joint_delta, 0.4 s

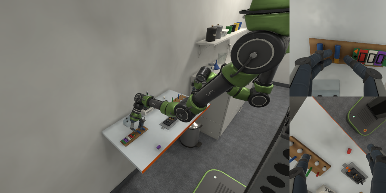R joints -17 -7 123 -33 -91 -131, 439 -172 1004, 0 0 -100, -77 64 0, 126, tips 0 -75 146, 12 74 147, -12 74 147. L joints 1 28 57 -40 -86 -88, 632 303 890, 0 0 -100, 1 100 0, 26, tips 0 22 145, 12 -21 147, -12 -21 147. Torso joints 748. Base. Camera 11 747 1611, 64 -57 -51, -70 -71 -9

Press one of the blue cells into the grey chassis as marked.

Rt500501500i500499500m500499500 L498507462498523522488t500495500i500507500m500507500 B500500500
